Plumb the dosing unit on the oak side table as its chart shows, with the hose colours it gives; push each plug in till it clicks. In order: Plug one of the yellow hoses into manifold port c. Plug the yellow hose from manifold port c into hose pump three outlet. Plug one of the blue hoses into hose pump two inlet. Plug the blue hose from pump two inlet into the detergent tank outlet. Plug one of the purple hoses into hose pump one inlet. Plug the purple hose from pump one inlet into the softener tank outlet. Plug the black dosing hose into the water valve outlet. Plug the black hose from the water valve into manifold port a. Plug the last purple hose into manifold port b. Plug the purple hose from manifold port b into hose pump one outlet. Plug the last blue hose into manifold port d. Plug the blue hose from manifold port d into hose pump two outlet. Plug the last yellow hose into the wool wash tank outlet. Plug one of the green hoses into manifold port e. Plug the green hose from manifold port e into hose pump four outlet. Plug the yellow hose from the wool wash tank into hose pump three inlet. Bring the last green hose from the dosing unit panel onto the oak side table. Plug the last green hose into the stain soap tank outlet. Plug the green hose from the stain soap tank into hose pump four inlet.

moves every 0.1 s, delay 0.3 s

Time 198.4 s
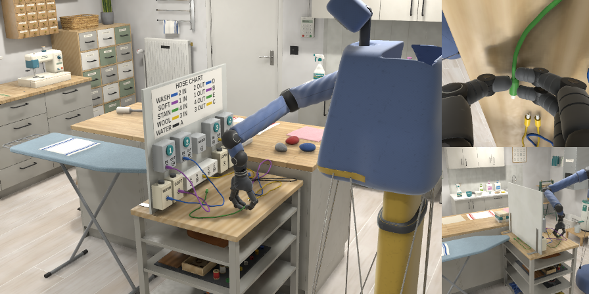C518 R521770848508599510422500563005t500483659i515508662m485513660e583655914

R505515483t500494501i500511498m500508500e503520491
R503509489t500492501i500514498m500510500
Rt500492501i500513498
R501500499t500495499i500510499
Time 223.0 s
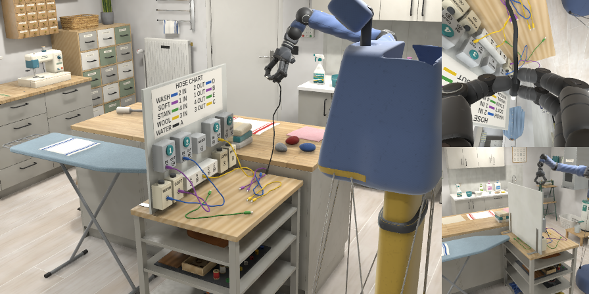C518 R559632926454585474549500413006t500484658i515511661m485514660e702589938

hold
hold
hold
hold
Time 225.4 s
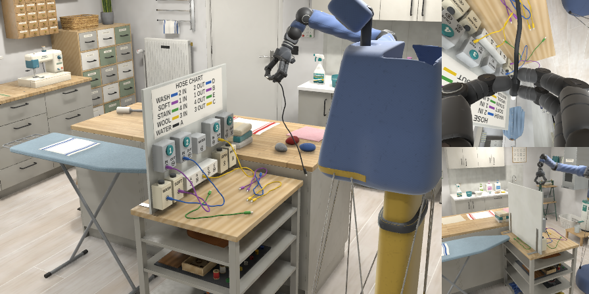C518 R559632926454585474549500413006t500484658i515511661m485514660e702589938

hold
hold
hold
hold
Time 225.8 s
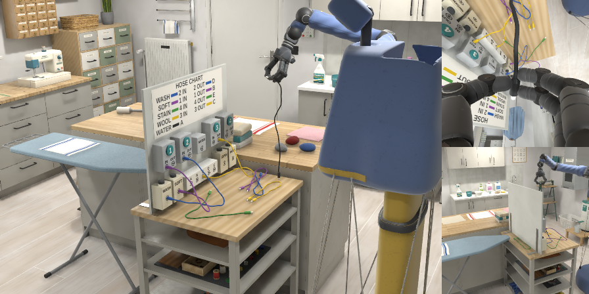C518 R559632926454585474549500413006t500484658i515511661m485514660e702589938

hold
hold
hold
hold
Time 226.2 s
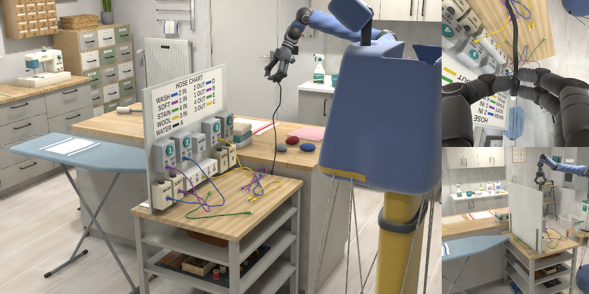C518 R559632926454585474549500413006t500484658i515511661m485514660e702589938

hold
hold
hold
hold
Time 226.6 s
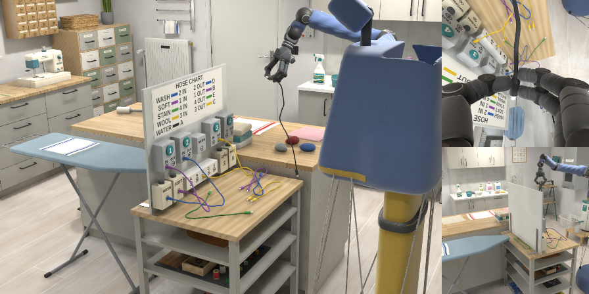C518 R559632926454585474549500413006t500484658i515511661m485514660e702589938

hold
hold
hold
hold
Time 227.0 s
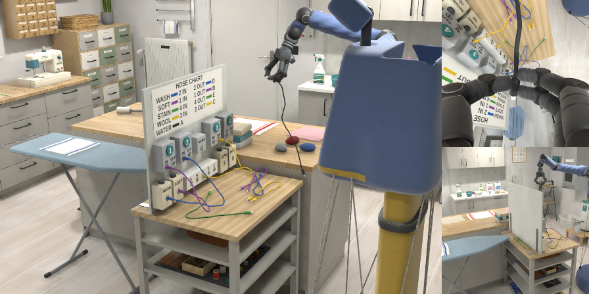C518 R559632926454585474549500413006t500484658i515511661m485514660e702589938

hold
hold
hold
hold
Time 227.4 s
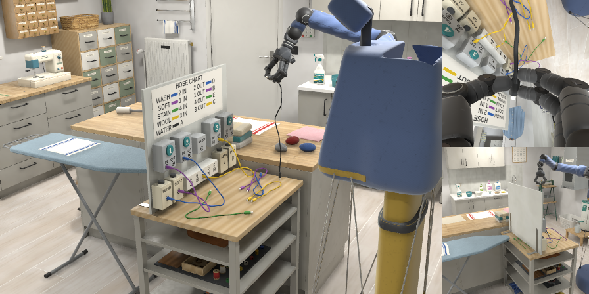C518 R559632926454585474549500413006t500484658i515511661m485514660e702589938

hold
hold
hold
hold
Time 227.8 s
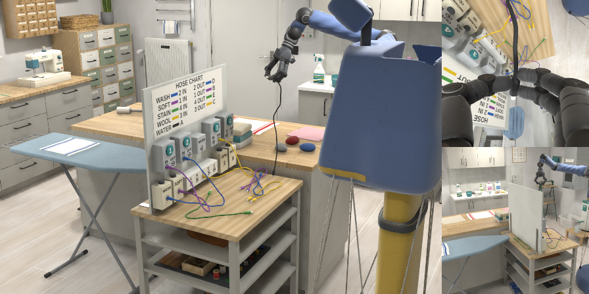C518 R559632926454585474549500413006t500484658i515511661m485514660e702589938

R495498487501504500500
R488498474501509501500
R481498461501513502500
R477498454500515503500
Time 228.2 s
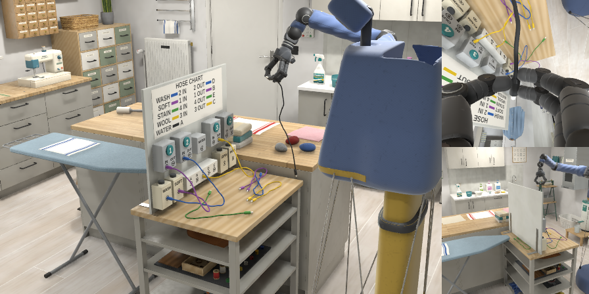C518 R559632926454585474549500413006t500484658i515511661m485514660e702589938

R475498450500517504500
R475498450500518504500
R475499450500517504500e469484506
R475498450500517504500e460477506
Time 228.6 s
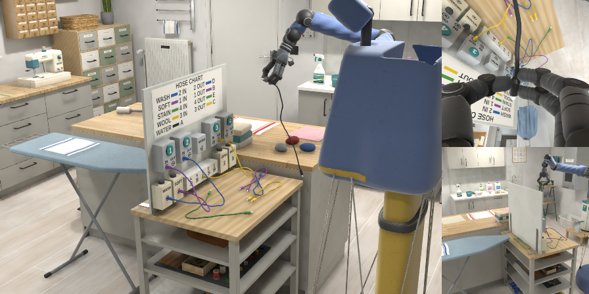C518 R550632910447584485530502405006t500484658i515511661m485514660e696587940

R476498451500516503500
R477498454500515503500
R475497461500514503500
R473496467500513502500e437471496
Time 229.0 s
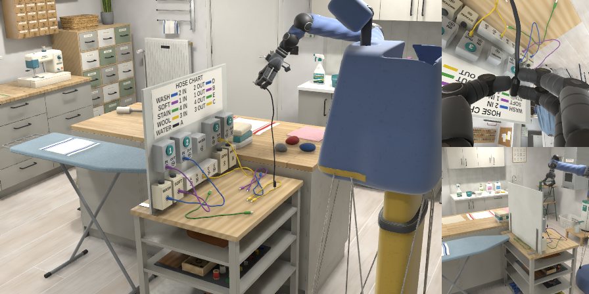C518 R539632890441581500504503400006t500484658i515511661m485514660e676577943

R472496471501512502500e435469491
R474496470501512502500e435470487
R477498468500511502500e438472483
R480498467500511502500
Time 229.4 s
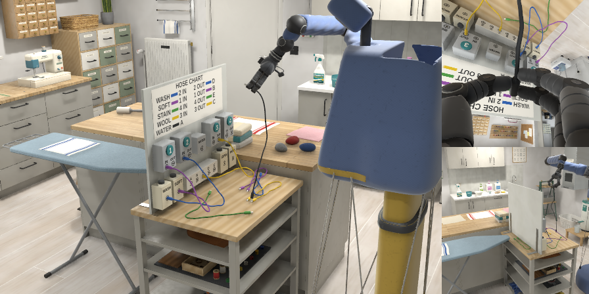C518 R527631875439579513483503401006t500484658i515511661m485514660e646563941

R483498467501511502500e440466472
R487499467501510501500e447457465
R490499466501510501500e449458461
R491500466500510501500e452462458
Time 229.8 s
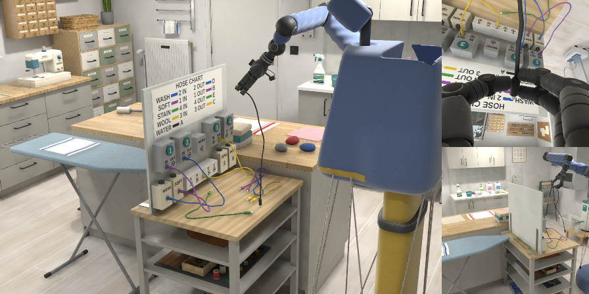C518 R517630862440577523467502406006t500484658i515511661m485514660e617548930

R491504468500511501500e453464453
R492506470500512501500e455465449
R492510473499511500500e460470449
R488522487498510497500e470488468
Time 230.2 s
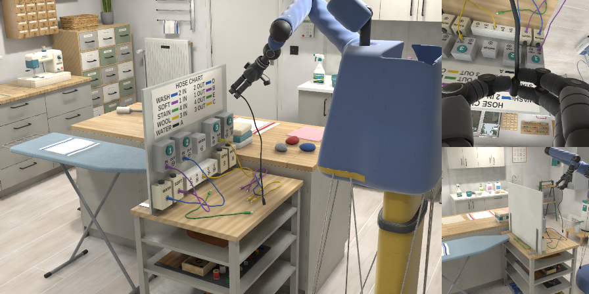C518 R513631850442575531455502411006t500484658i515511661m485514660e600533916

R484533505496508495500e480515497
R486539523495504493500e498536528
R492538534494500493500e514543544
R497538538494497494500e523545547
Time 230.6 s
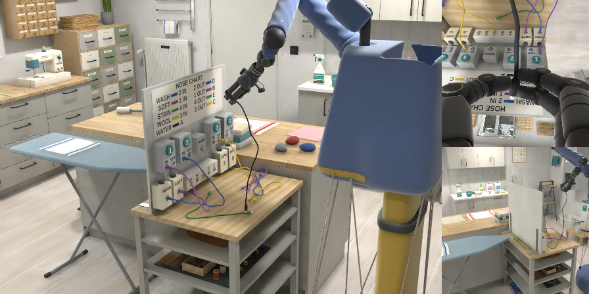C518 R508637841448576540440501420006t500484658i515511661m485514660e582520894

R498536537494497494500e526543544
R496536534495497493500e526543541
R495536533495497493500e526542537
R495536535495497494500e526540533
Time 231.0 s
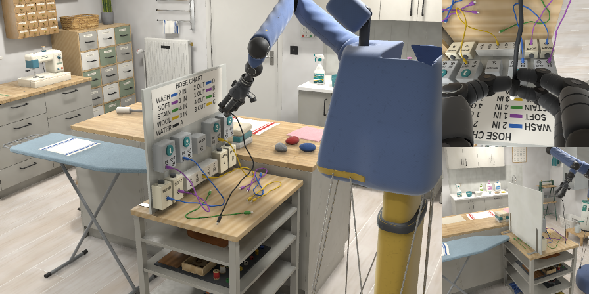C518 R503656856458584534439502421006t500484658i515511661m485514660e587539912

R495536537495497494500e525537529
R496537537495497494500e522537525
R496537537494497494500e520534521
R496536537494497494500
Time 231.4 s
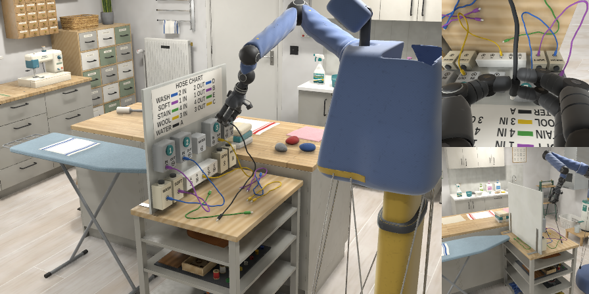C518 R501673871466590526442502419006t500484658i515511661m485514660e595555924

R495536536495498494500
R493537535495498493500
R489537534495497493500e497526505
R483537531496495493500e486524499
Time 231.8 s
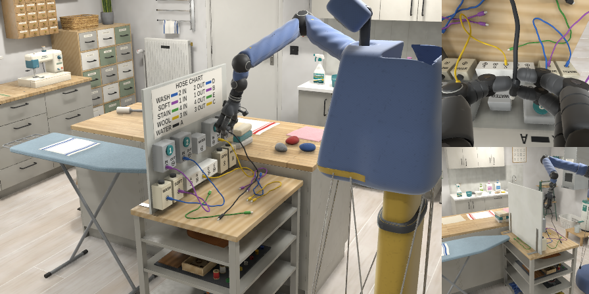C518 R499690888475595517445501416006t500484658i515511661m485514660e601568931

R477535527496495494500e479523495
R475531521497496495500e475521492
R476524517e476518491
R479517512500499500500
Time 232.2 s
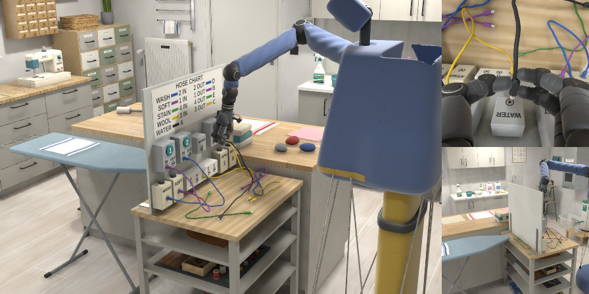C518 R493706902485598509450501413006t500484658i515511661m485514660e595578931

R484512509
R491505504
hold
hold
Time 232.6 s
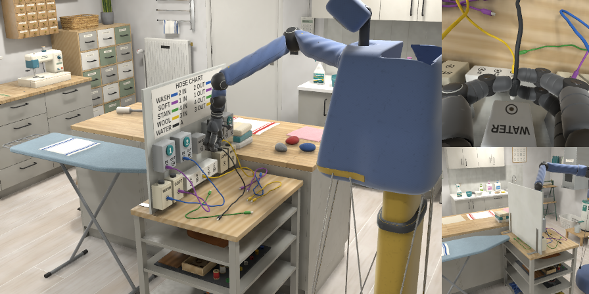C518 R484717909489599506453500412006t500484658i515511661m485514660e588583928

hold
hold
hold
R496497502502497503500
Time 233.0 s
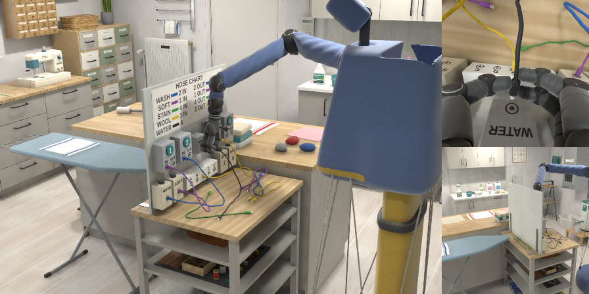C518 R482718911488599507453500412006t500484658i515511661m485514660e586584927

R492497505504494506500
R492497505503495505500
R493498503
R493498502500500501500
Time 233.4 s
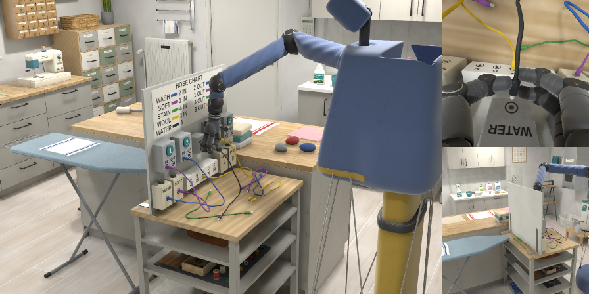C518 R480718912485599508455501411006t500484658i515511661m485514660e588584928

R494498501
R496498501
R497498501
R497498501
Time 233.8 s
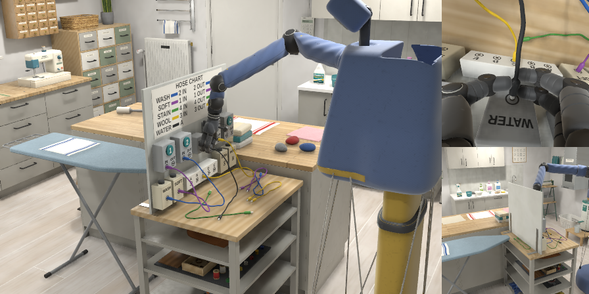C518 R477718914481598509458500409006t500484658i515511661m485514660e587585928

hold
hold
hold
hold
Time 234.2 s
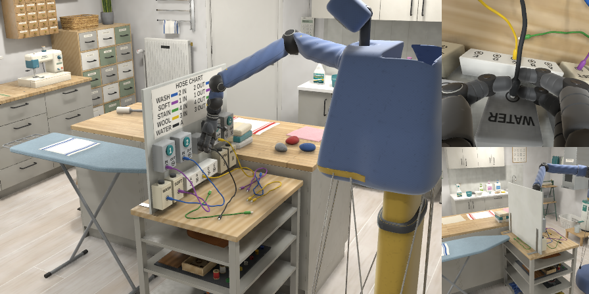C518 R476718914481598509458500409006t500484658i515511661m485514660e587585928

hold
R498498500t500511494i500489493m500491495
R496498501t500517490i500483490m500486492
R494498502t500520488i500481488m500484491
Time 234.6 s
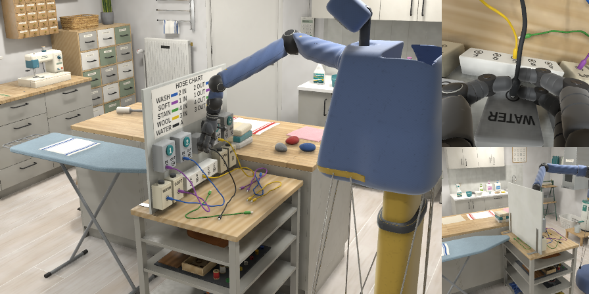C518 R476718915481598509458500409006t500484658i515511661m485514660e587585928

R493498503
R491498504
R490498504e491501495
R493498503m500483491
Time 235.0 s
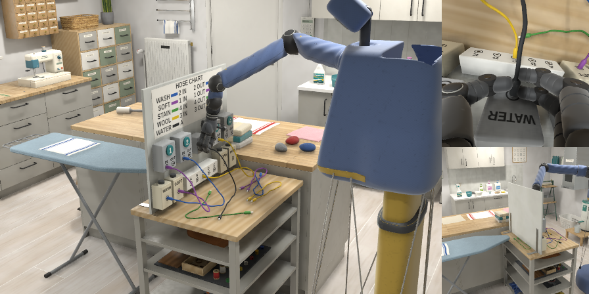C518 R475718915481598509458500409005t500485657i515511661m485514659e586585927

hold
hold
R497498500m500484491
R501498498t500512493i500488492m500490495
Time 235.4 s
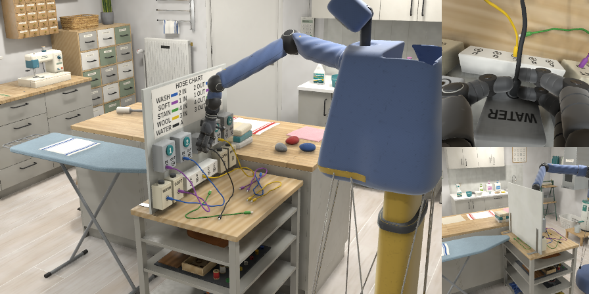C518 R474718916481598509458500409004t500486657i515511661m485514659e585585927

R501498498t500500499i500502497m500501499
R501497498t500491501i500511499m500509501
R503497496t500489502i500512499m500510501
R507497494t500489502i500511499m500510502
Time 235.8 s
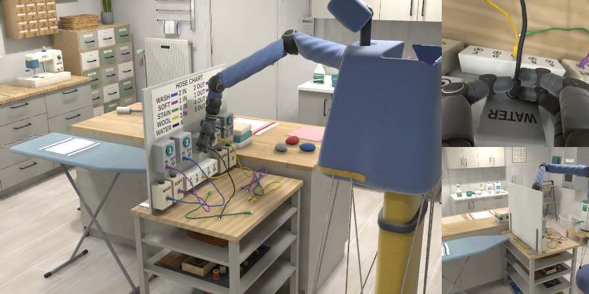C518 R474718915481598509458500409005t500485657i515511661m485514659e586585927

R510497493t500495501i500505500m500505501
R511496493t500499500i500501500m500501500
R511495493t500501500
R510494493
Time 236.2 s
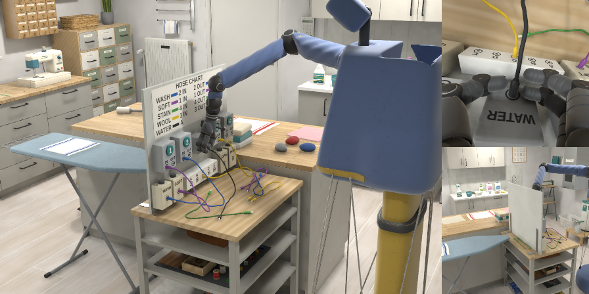C518 R476718914481598509458500409027t500474659i515524660m485524660e587585928

R506495494t500501500
hold
hold
hold
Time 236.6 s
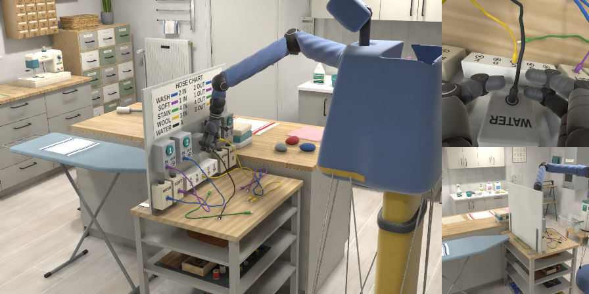C518 R480717912481598509458500409027t500474659i515524660m485524660e590584929

R507488495e504493501
R514479488500497500500
R520478474500489500500
R522485461500480499500
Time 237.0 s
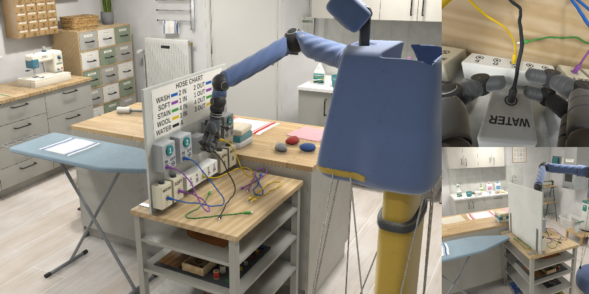C518 R481716912481598509458500409027t500475659i515524660m485524660e591582929

R521490453500473498500e504490500
R520494450499470498500e502490499
R520497448499469498500e499492498
R519497449499469498500e495494496
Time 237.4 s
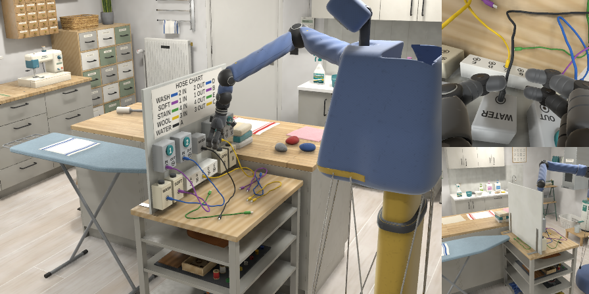C518 R489708899480598506477501403027t500475659i515524660m485524660e596576931

R517502450499469498500e491498495
R513509450499467499500e484502492
R506520454500467499500
R500529459500467499500
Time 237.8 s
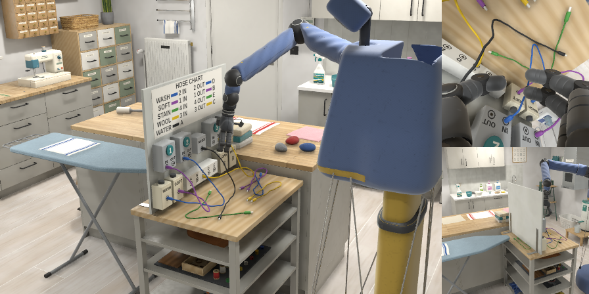C518 R497708878482598497523501403026t500475659i515524660m485524660e594572929

R495537462500468498500
R491540466500470499500e462520480
R491541467500470500500e465531481
R491540467500470500500e469540483
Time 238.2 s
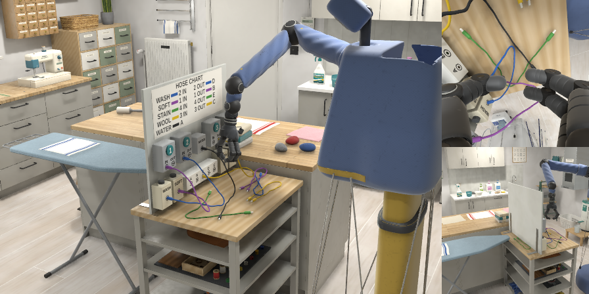C518 R499718859488599490566501425026t500475659i515524660m485524660e580577922

R491541468501471500500
R491538470501472500500
R493531475500477500500
R495521481500484501500e484521486
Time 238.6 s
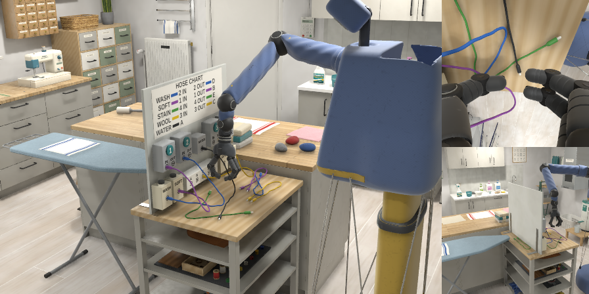C518 R496734847494599486590499457026t500475659i515524660m485524660e569587916

R498510490500492501500e495516496
R500502497
hold
hold
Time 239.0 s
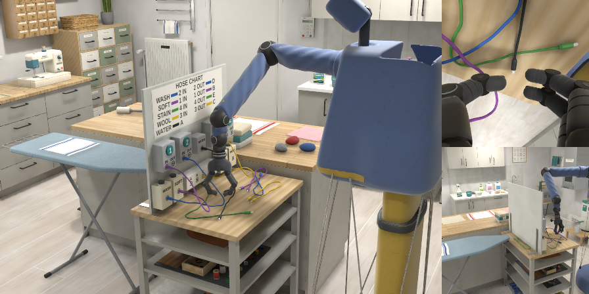C518 R492749836500599486600499491026t500475659i515524660m485524660e557598906

R500511497501501500500
R499524497501502500500
R498536496500502499500
R497540497500503500500
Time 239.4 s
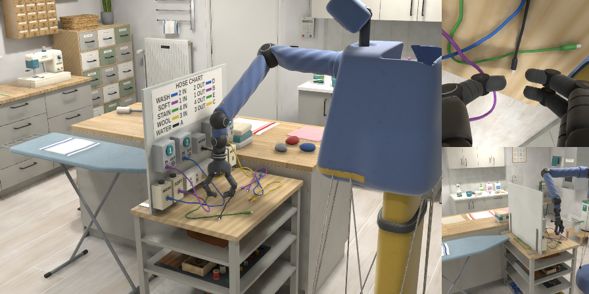C518 R492749836499599486600499492026t500475659i515524660m485524660e557598906

R499538497
R500529497e500530496
R501520498500501500500e503527499
R501514499e505523501
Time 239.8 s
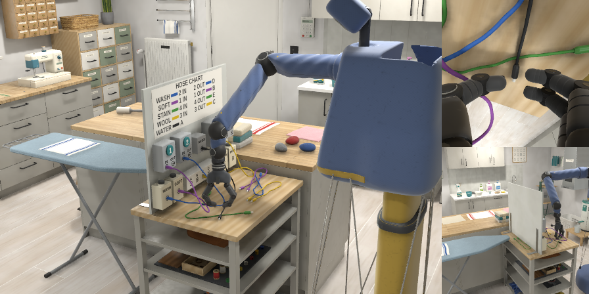C518 R491766835500599486599498488026t500475659i515524660m485524660e553612902

R501508499
hold
hold
hold
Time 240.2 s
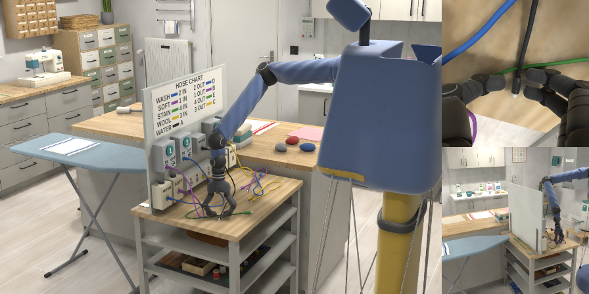C518 R491774835500599486599498487026t500475658i515524660m485524660e555620902

Rt500500502
R501503499
R501504499t500499502
R501499499500500500500
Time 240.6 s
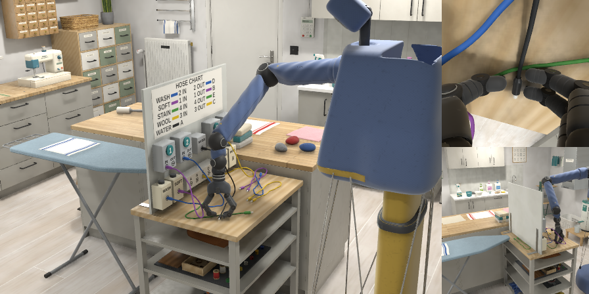C518 R491774835499599486599499487026t500475657i515524660m485524660e555621902

Rt500499503
Rt500499502
hold
Rt500498502
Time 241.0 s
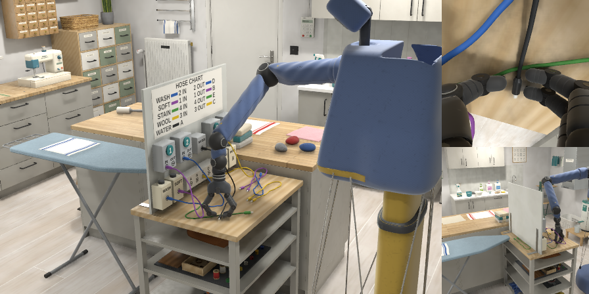C518 R491774835499599486599500487026t500476658i515524660m485524660e555620903

hold
R501500498500500499500t500503501i500496500m500496500
R501501499t500504500i500495500m500495500
R501502499i500495500m500495500
Rt500499500i500495500m500495500
Ri500495500m500495500
Ri500495500m500495500
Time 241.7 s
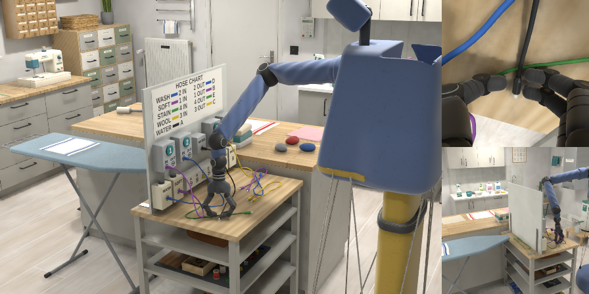C518 R491774835499599486599499487021t500477659i515520660m485521660e555620903

R501502499i500495500m500495500
Ri500499500m500495500
Rm500495500
Rm500495500
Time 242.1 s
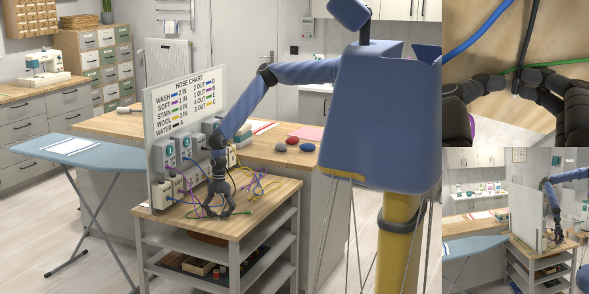C518 R491774835499599486599499487018t500476658i515517660m485515660e555620902

Rm500495500
Rm500495500
Rm500495500
Rt500502501m500500499
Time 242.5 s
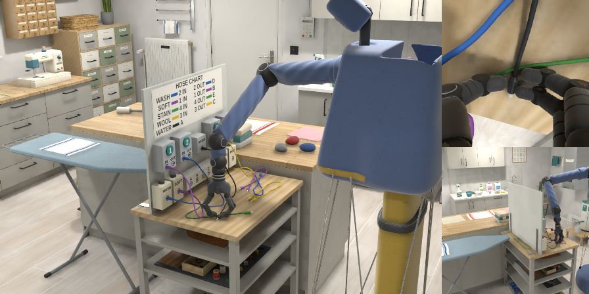C518 R491774835499599487599499487015t500476658i515518660m485509660e555621902

Rt500507498i500495498m500497498
Rt500512495i500491496m500493495
Rt500515493i500488494m500490494
Rt500515493m500488493
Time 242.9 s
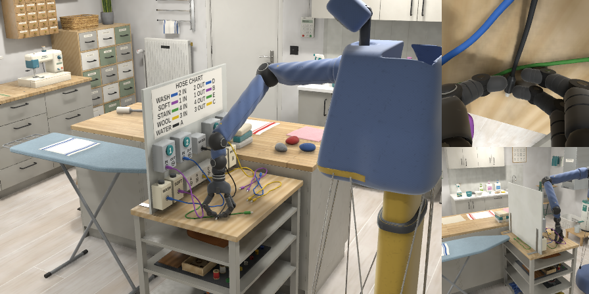C518 R491774835499599487599499487013t500476658i515518660m485506660e555621902

Rt500514494
Ri500494498m500486492
Rt500514494
Rt500515493
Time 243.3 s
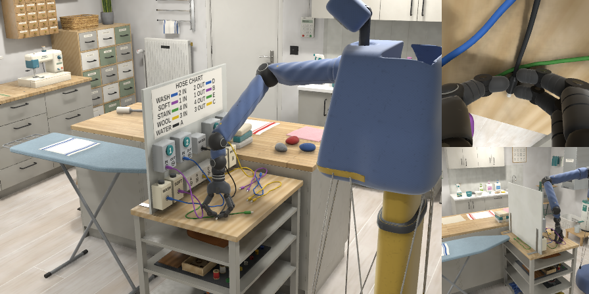C518 R491774835499599486599499487008t500479657i515510657m485508661e555621902

hold
hold
Ri500493497m500485492
hold
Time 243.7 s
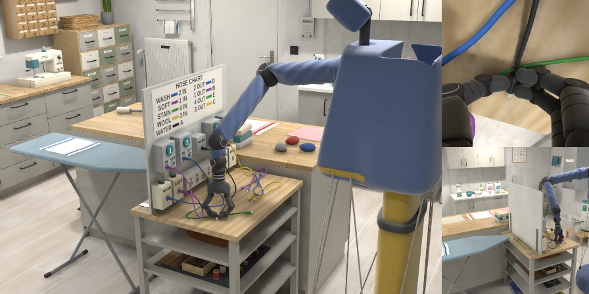C518 R491774835499599486599499487007t500480658i515510658m485509662e555621902

hold
R500499499500500500500
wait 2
Rt500516492i500492496m500484491
hold
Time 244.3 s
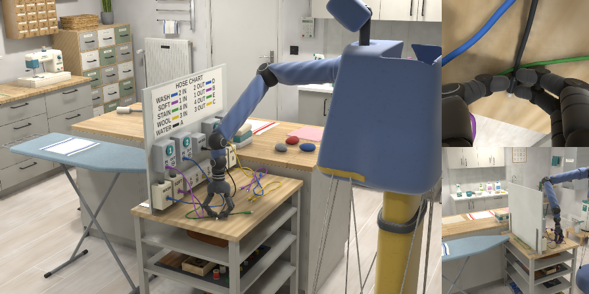C518 R491774835499599486599499487007t500480659i515510659m485509662e555620903

R500499499
hold
hold
hold
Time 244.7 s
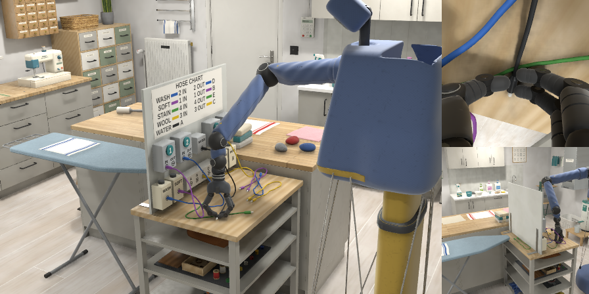C518 R490774835499599486599499487006t500481659i515510659m485509663e555620903

R501500499
R502501499t500509495i500498498m500493494
R503502498t500500499i500508500m500507497
Rt500494501i500513501m500514498
R501501499t500493501i500514502m500515498
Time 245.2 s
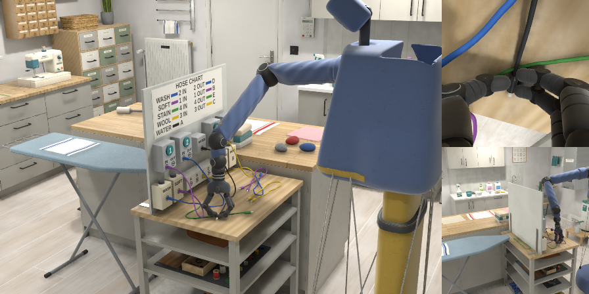C518 R491774835499599486599499487006t500481659i515510659m485509663e555620903

Rt500493500m500512500
R500499499t500494500i500505501m500504500
R500499499500500499500i500503501
hold
